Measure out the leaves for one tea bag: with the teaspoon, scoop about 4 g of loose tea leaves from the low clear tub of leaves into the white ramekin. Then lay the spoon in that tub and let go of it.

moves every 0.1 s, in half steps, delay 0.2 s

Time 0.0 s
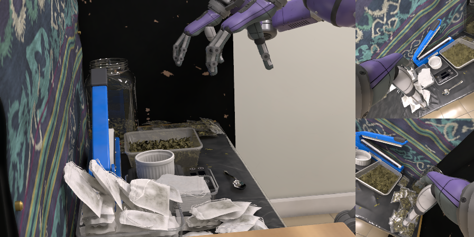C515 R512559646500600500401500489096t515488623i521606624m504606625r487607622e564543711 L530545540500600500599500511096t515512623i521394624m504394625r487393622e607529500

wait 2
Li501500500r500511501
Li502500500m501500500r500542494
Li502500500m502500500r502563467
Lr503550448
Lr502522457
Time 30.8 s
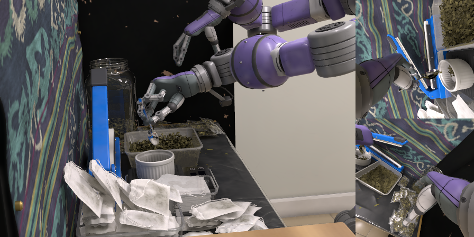C515 R512559646500600500401500489096t515488623i521606624m504606625r487607622e564543711 L480575560452552429586512450002t514462624i523446626m506445625r490457556e575537527

L477518588505510484500e466500564
L484532571503514486500
L489546551503516490500
L498560528504516496500
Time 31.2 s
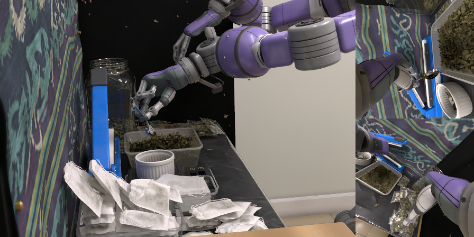C515 R512559646500600500401500489096t515488623i521606624m504606625r487607622e564543711 L476578578454560435584504445002t514462624i523446626m506445625r490457556e567535539

L503560516502514498500
L509550509502510498500
L513538513504506496500
L515528515508502494500
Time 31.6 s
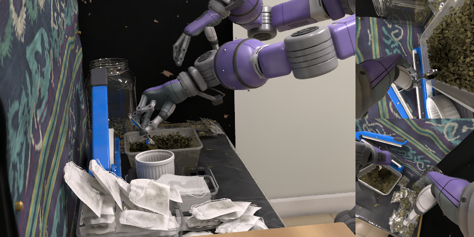C515 R512559646500600500401500489096t515488623i521606624m504606625r487607622e564543711 L475590584451563440578501437002t514462624i523446626m506445625r490457556e566540544

L513524515511500489500
L511522513519500483500
L511524511523500479500e500494496
L510520507526500474500
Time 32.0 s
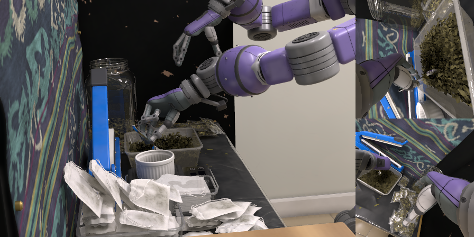C515 R512559646500600500401500489096t515488623i521606624m504606625r487607622e564543711 L478596588454570445577501436002t514462624i523446626m506445625r490457556e567543544

L508518507528500472500
L508514507528500472500
L509516509528500472500
L509514509528500472500
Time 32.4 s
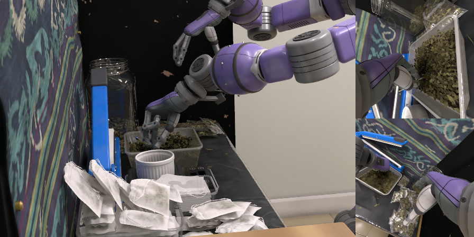C515 R512559646500600500401500489096t515488623i521606624m504606625r487607622e564543711 L481601590468586460577499436002t514462624i523446626m506445625r490457556e567542543

L511514511528500472500
L511512511528500472500
L511512509528500472500
L511508509528498472500
